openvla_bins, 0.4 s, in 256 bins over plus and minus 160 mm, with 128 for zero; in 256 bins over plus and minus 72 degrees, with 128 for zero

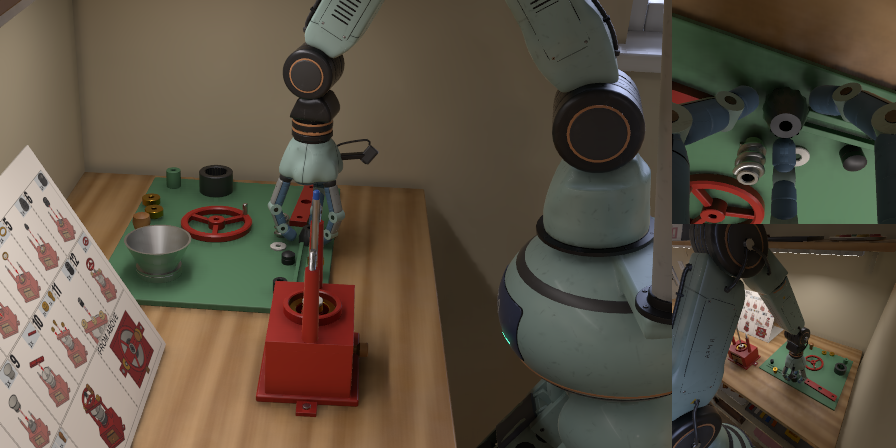R -40 8 1492, -4 90 43, -24 41 -88, 40, tips 0 -28 147, 24 14 147, -24 14 147. Base. Camera 692, 4 -90 -44

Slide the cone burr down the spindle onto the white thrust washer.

128 131 129 128 128 128 68 128 130 128 126 127 128 130 127 128 128 128 128
